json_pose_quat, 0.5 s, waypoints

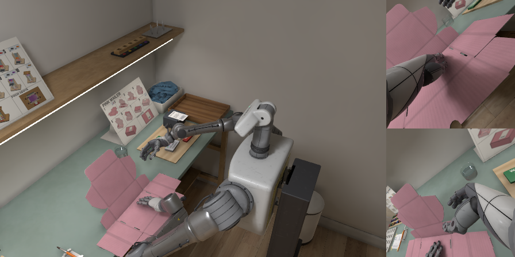R 699 -214 963, 0 94 -34, 91 -14 -39, 50, tips 13 18 134, 25 83 135, 6 84 135, -11 85 132. L 517 -16 797, 10 -3 -99, -96 26 -10, 38, tips 31 -106 99, 29 -155 105, 5 -166 109, -19 -157 105. Base. Camera -159 971 2171, 36 -73 -58, -89 -46 2
{"right": {"position": [0.699, -0.214, 0.963], "rotation": [0.481, -0.690, -0.443, -0.310], "gripper": 0.050, "thumb": [0.013, 0.018, 0.134], "index": [0.025, 0.083, 0.135], "middle": [0.006, 0.084, 0.135], "ring": [-0.011, 0.085, 0.132]}, "left": {"position": [0.517, -0.016, 0.797], "rotation": [0.032, -0.606, 0.794, -0.041], "gripper": 0.038, "thumb": [0.031, -0.106, 0.099], "index": [0.029, -0.155, 0.105], "middle": [0.005, -0.166, 0.109], "ring": [-0.019, -0.157, 0.105]}, "base": [0.000, 0.000, 0.000]}

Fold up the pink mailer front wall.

{"right": {"position": [0.676, -0.221, 0.962], "rotation": [0.448, -0.630, -0.558, -0.302], "gripper": 0.074, "thumb": [0.011, 0.006, 0.134], "index": [0.025, 0.096, 0.135], "middle": [0.006, 0.096, 0.135], "ring": [-0.011, 0.096, 0.132]}, "left": {"position": [0.513, -0.015, 0.803], "rotation": [0.023, -0.605, 0.795, -0.027], "gripper": 0.036, "thumb": [0.030, -0.105, 0.101], "middle": [0.007, -0.158, 0.118], "ring": [-0.018, -0.156, 0.105]}}
